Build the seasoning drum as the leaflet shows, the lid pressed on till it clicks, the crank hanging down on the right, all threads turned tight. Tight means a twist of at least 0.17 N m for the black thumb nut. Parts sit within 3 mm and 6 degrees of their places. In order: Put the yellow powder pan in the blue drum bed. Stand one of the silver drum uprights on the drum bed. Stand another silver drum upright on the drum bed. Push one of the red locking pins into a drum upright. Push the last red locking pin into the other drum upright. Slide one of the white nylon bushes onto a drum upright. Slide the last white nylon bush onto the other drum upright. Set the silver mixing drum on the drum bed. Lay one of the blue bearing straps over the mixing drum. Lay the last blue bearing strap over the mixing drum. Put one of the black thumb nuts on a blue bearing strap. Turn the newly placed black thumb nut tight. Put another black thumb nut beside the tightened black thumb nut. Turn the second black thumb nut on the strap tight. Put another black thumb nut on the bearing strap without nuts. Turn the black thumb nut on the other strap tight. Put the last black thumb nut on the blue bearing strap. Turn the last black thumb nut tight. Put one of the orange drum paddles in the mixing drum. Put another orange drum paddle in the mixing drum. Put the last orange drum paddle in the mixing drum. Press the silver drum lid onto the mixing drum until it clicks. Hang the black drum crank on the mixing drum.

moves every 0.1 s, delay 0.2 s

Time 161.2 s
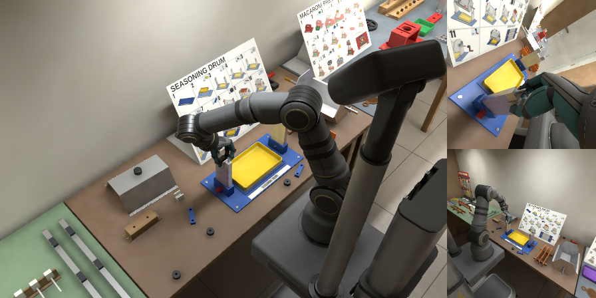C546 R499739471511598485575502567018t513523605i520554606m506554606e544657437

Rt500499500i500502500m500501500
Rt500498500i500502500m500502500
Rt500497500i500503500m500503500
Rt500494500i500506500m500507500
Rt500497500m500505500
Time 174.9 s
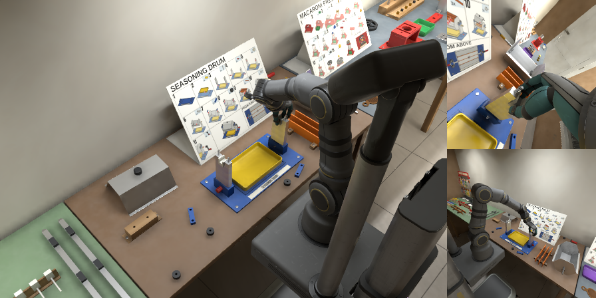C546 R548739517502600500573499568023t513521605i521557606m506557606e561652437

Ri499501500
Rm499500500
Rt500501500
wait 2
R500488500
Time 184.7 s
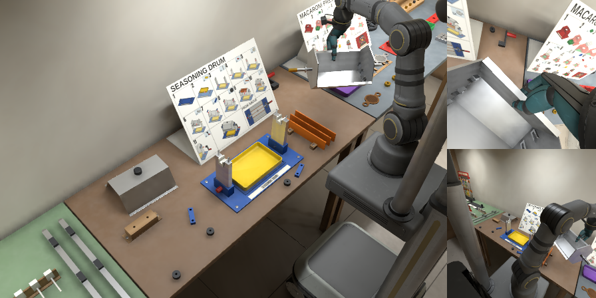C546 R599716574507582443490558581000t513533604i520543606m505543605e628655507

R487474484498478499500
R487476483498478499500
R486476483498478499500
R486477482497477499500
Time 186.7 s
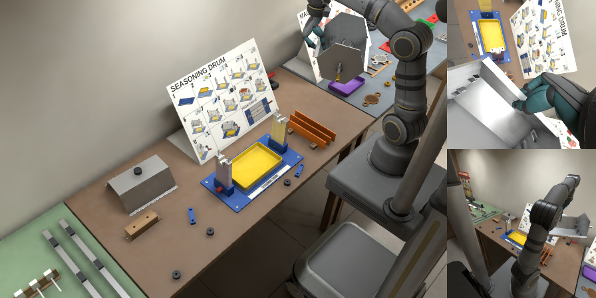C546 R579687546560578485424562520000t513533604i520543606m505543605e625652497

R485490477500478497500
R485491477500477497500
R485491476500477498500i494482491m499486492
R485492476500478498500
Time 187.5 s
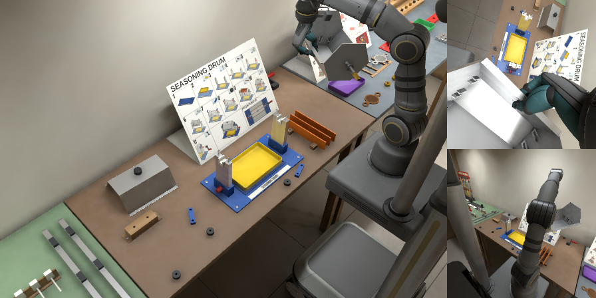C546 R569682532562577515425564483000t513533604i521543606m504543605e623652494

R485496476501478497500
R485497476501477497500
R486498475501477497500
R486499475501477498500
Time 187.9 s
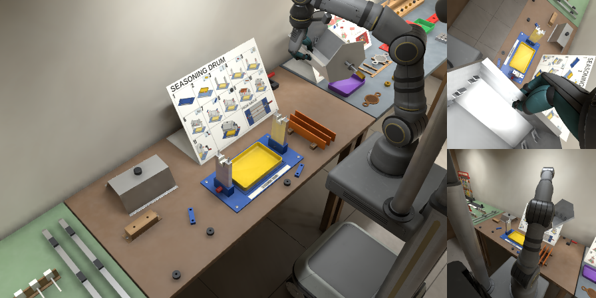C546 R564681525558576529432565466000t513533604i521543606m504543605e622652494

R486499475501478498500
R486500476501478498500
R485501476501478498500
R486503476501478498500t506532481
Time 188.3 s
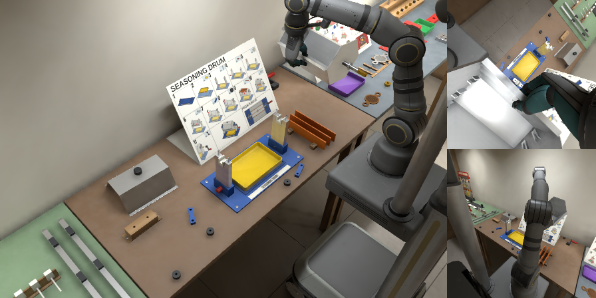C546 R559681518551575543443567452000t513533604i521543606m504543605e621652493

R486504476502478499500
R486505476502478499500
R486506475502477499500
R486508476502477499500
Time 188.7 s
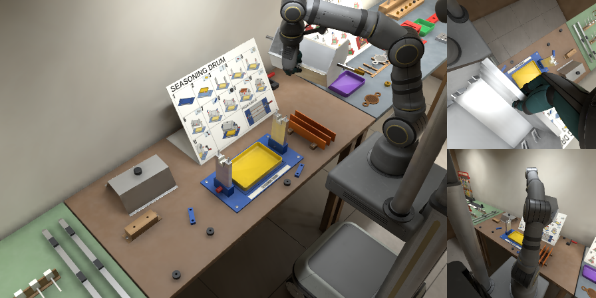C546 R554683511540574554457567440000t513533604i521543606m504543605e619653492

R487509476502477499500
R487511477502478499500
R487513477502478499500
R488515478502478499500
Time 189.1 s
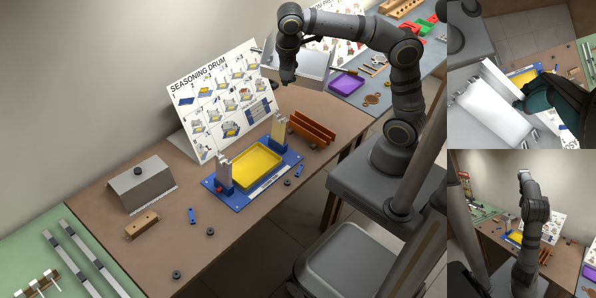C546 R549685504526573563473568432000t513533604i521543606m504543606e617653491

R488516479502478499500
R489517479502477499500i493481490
R489519480502477500500e499501501
R490521481502477500500
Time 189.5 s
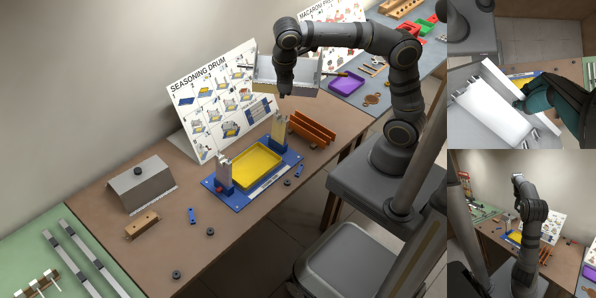C546 R545691497511572568490569429000t513533604i521543606m504544606e616653490

R490523482502478500500
R492520486501481500500
R495513491
hold
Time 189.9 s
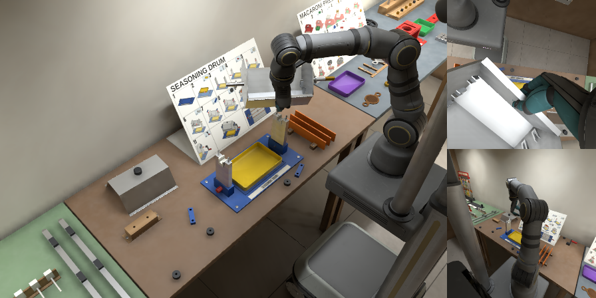C546 R540698491494572570507570429000t513533604i521543606m504544606e615654490

hold
hold
hold
R502498500502500501500
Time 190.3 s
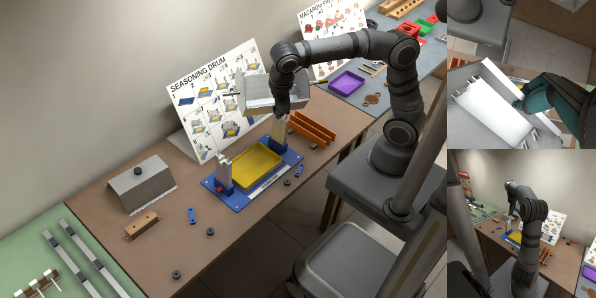C546 R539700489489572569513570429000t513533604i521543606m504544606e615654491

hold
R500503498502496501500
R497512494502490501500
R495522491502484501500
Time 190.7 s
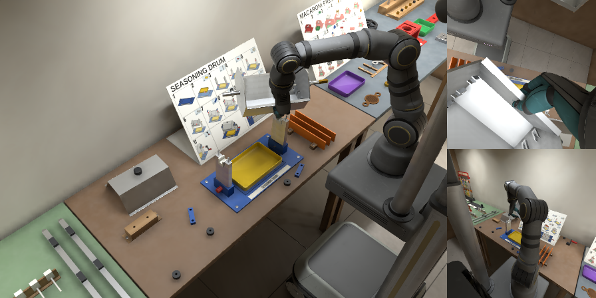C546 R539700489488571569513570430000t513533604i521543606m504544606e615654490

R494529489502480501500
R495533490502478501500
R496535491502478501500
R497537492502478501500
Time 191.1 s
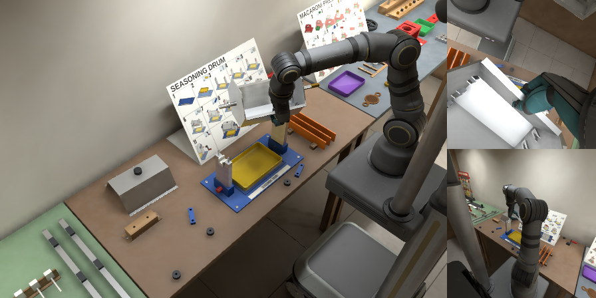C546 R537708486477571567523571433000t513533604i521543606m504544606e615654490

R498540494502478501500
R499541495502478501500i493480489
R500541497502479501500
R501533498501482501500
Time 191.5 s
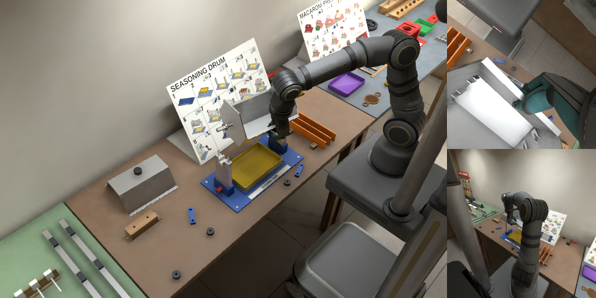C546 R535720484462570560538571441000t513533604i521543606m504544606e615654491

R501521499
hold
R501502500501498501500
hold
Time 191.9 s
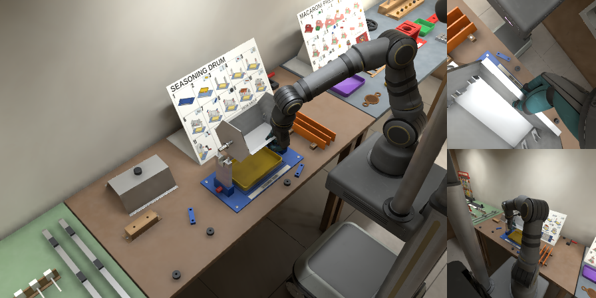C546 R535730483452570553548572449000t513533604i520543606m504544606e614654492

hold
hold
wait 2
R502496501
hold
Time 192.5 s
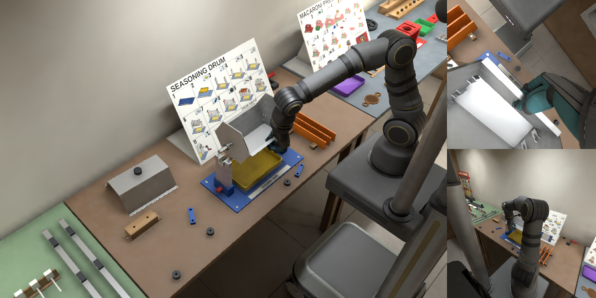C546 R535731483451570553548572450000t513533604i520543606m504544606e613654492

hold
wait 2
Rm500486492
hold
hold
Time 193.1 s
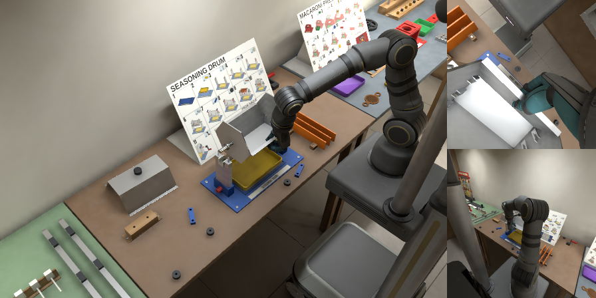C546 R535730483451570553548572450000t513533604i520543606m504544606e614654492

hold
hold
hold
hold
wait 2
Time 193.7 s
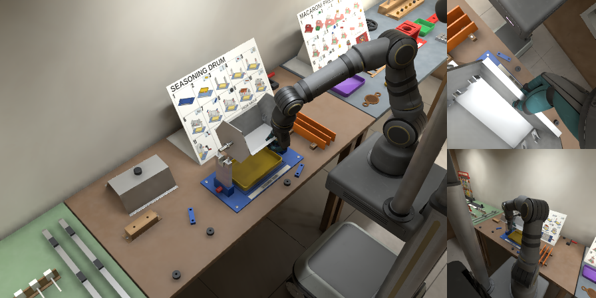C546 R535730483451570553548572450000t513533604i520543606m504544606e614654492

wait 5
R501507500503500502500
R501516499504500502500
R501520499504500502500
R501519499
R502516500
R501513500
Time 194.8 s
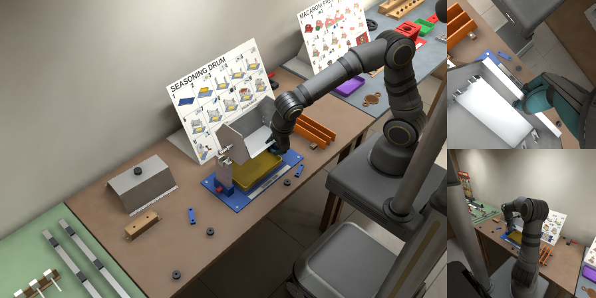C546 R535734483451568554548573451000t513533604i520543606m504544606e612655492

R501511501
R501510501
R501508501
R501507501
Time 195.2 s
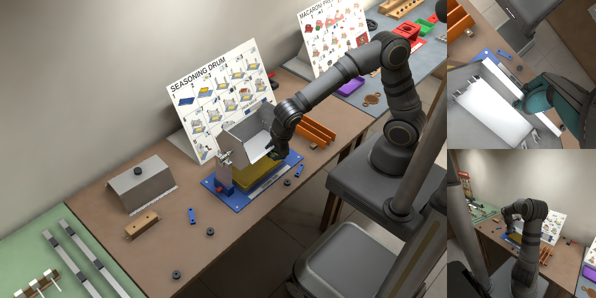C546 R535739482451568555547574452000t513533604i520543606m504544606e610656493

R501503500499500499500
R501500501497500498500
R500498501496500497500
R500497501496500497500
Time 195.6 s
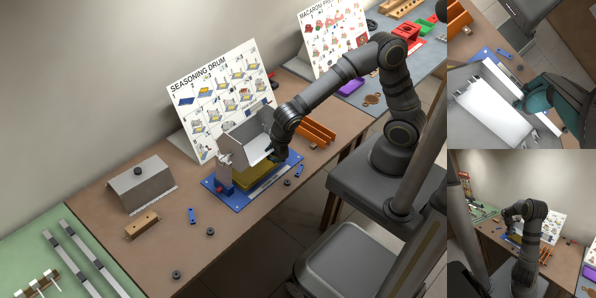C546 R535742483451568555548573452000t513533604i520543606m504544606e608657493

R500498501497500497500
hold
hold
hold
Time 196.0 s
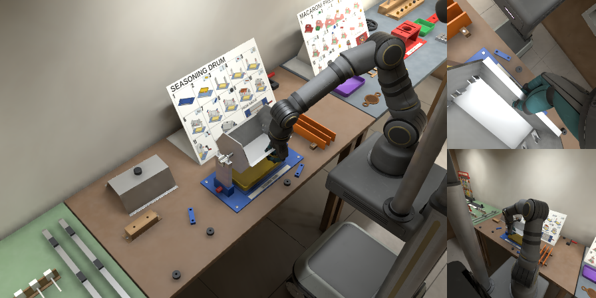C546 R535742482454572551551569448000t513533604i520543606m504543605e607657495

hold
R501500501499500500500t503517493i497490496m500493497
Rt500501500i500499500m500499500
Rt500499500i500501500m500501500
Rt500499500i500501500m500502500
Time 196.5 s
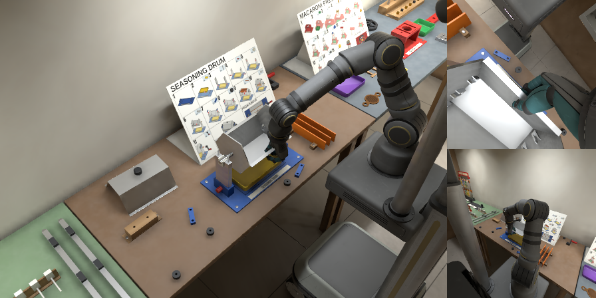C546 R535742482455573551551568447000t513533604i521543606m504543606e607658495

Rt500499499i500504500m500502499
Rt500498500i500503500m500503500
Rt500492499i500509498m500509500
Rt500487500i501519497m501514500
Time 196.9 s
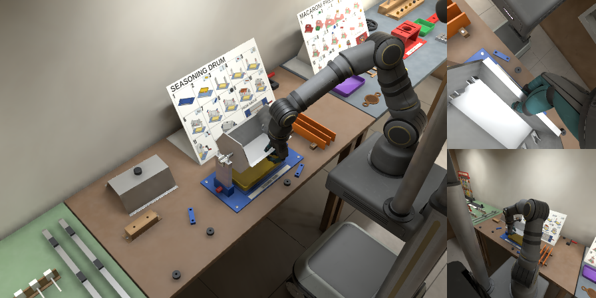C546 R535742482455574550551568447002t513530604i520544606m504545605e607658496

Rt500490500i500518498m501512500
Ri500511500
Ri499502501m501503500
hold
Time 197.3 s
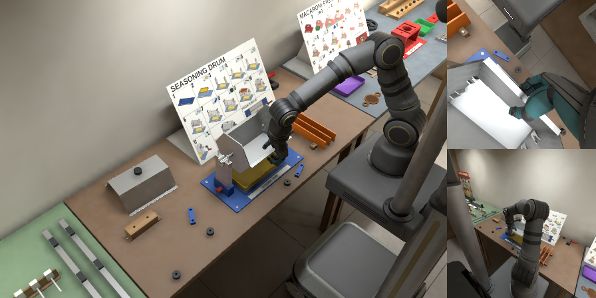C546 R535742482454574550551568447028t512519604i520561604m505559605e607658496

R500499501
R500497501
R502493499
R507487495
R512480489
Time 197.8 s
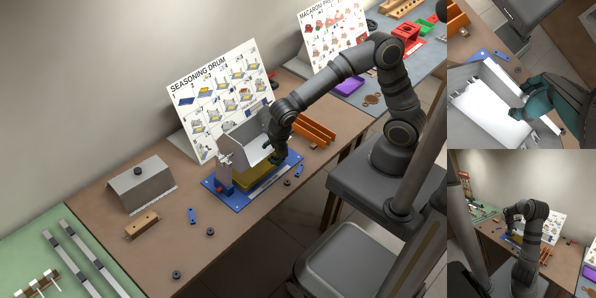C546 R535742482455574550551568447031t513518604i520561605m505561605e607658496

R517474484
R518471482
R518471483
R515477486
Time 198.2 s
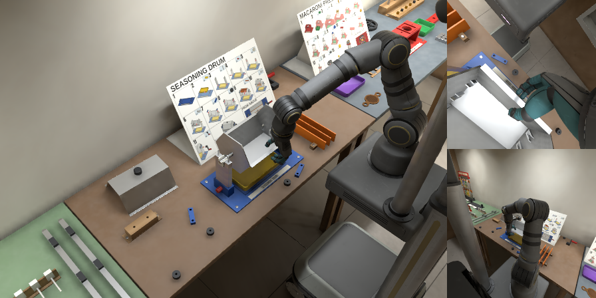C546 R538737480454573550551568447031t513518604i520561605m505561605e611655493

R510485492
hold
hold
hold
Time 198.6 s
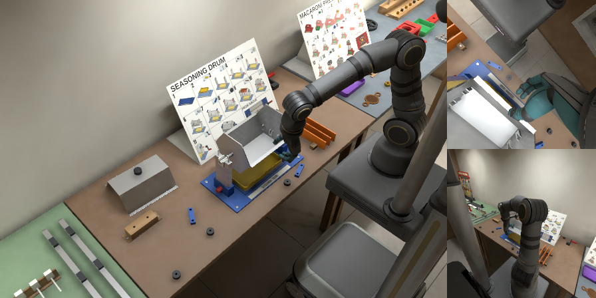C546 R542730475454573550551568447031t513518604i520561605m505561605e618653489

hold
R505488496499504499500t500495500i500506500m500506500
R511475491497508497500t500489500i500511500m500511500
R522459485493516494500t500484500i500516500m500516500
R533453484489523492500t500485500i500514500m500515500
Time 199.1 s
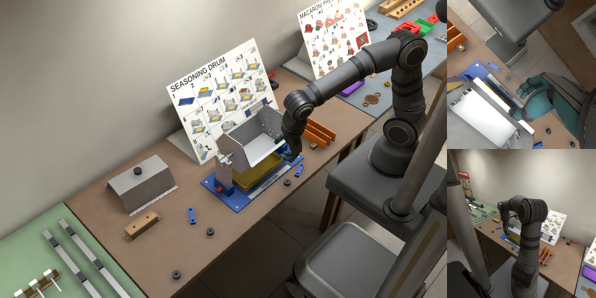C546 R543729474455574550551568447033t512517604i520562605m505562605e618652488

R545467492485529491500
R551491504482533491500
R547520517479536492500
R536542525477537493500
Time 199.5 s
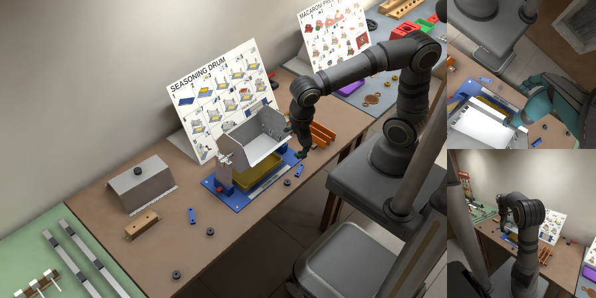C546 R552717470470581551543559432067t512500605i520579605m505580606e626650482

R524556531476538496500
R515564533477538498500
R508569534477538500500
R503571533478537502500
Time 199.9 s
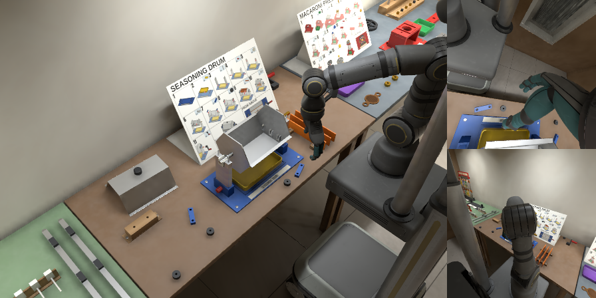C546 R565726475494592538516538409070t512498604i520580605m505581605e635650474

R498571531480534504500
R495567529483530505500
R493558524487523505500
R493547519491518504500
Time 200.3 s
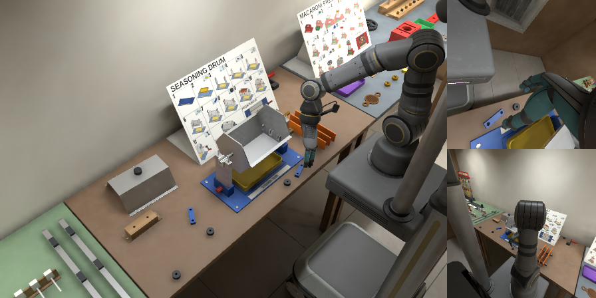C546 R567748484503599514478515403070t512498604i520580605m505581605e627650486

R495532513495511503500
R497519508497506502500
hold
R499503502
